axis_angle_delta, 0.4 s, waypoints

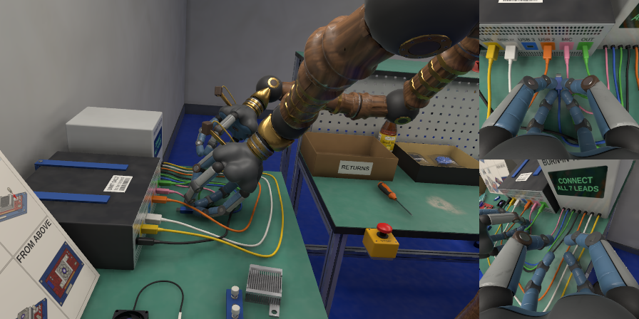R 672 -433 60, 63 54 -56, -18 -59 -78, 36, tips 0 -28 179, 28 0 179, 0 27 179, -27 0 179. L 713 -242 26, 67 -6 -74, 46 -76 47, 17, tips 0 19 179, 19 0 179, 0 -19 179, -19 0 179. Camera 745 492 454, -15 -91 -39, -99 13 8

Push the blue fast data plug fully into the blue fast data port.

right position: 0.0 0.0 0.0; rotation: -0.81 0.48 0.33 0.9; thumb: 0.0 0.0 0.0; index: 0.0 0.0 0.0; middle: 0.0 0.0 0.0; ring: 0.0 0.0 0.0
left position: -0.1 0.1 -0.9; gripper: 0.4; thumb: 0.0 -0.6 0.0; index: -0.7 0.0 -0.1; middle: 0.0 0.7 -0.1; ring: 0.6 0.0 0.0
